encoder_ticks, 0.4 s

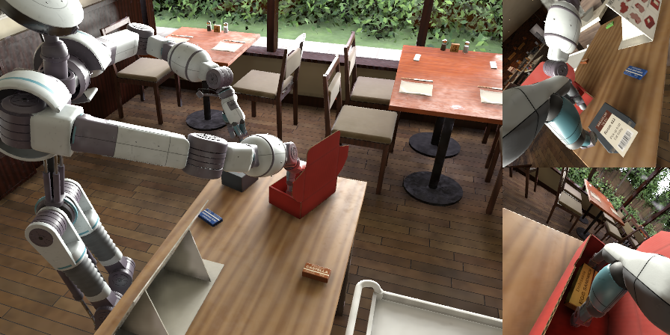R joints 87 1 -111 56 69 -30 25, 805 210 27, 6 -6 -100, 69 72 0, 112, tips 21 -6 153, 30 126 155, 5 126 154. L joints 68 79 -72 118 87 -44 -28, 553 328 203, 12 7 -99, -49 87 0, 37, tips 21 -18 153, 22 -97 155, 9 -55 93. Torso joints 553. Base. Camera 611 -1288 1111, 0 84 -54, 100 -1 -1
3034,2065,782,2686,2832,1703,2328,112,21,-6,153,30,126,155,5,126,154,2823,2941,1224,3391,3040,1550,1728,37,21,-18,153,22,-97,155,9,-55,93,553,0,0,2048

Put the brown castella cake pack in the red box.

3034,2065,782,2686,2832,1703,2328,118,21,-11,153,30,128,154,5,127,154,2823,2941,1224,3392,3040,1550,1728,37,21,-18,154,21,-97,154,9,-55,93,553,0,0,2048
